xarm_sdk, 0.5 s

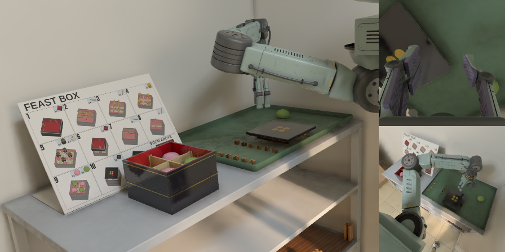R 666 -114 113, -1 1 -100, 81 -58 -1, 60. Base. Camera -222 1027 458, 71 -64 -28, -69 -72 -10
arm.set_servo_cartesian([666.3, -114.1, 112.8, -179.6, -0.1, 54.5])
arm.set_gripper_position(425)
base.move(0.0, 0.0, 0.0)

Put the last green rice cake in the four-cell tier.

arm.set_servo_cartesian([685.7, -238.1, 98.9, -179.6, 0.0, 56.2])
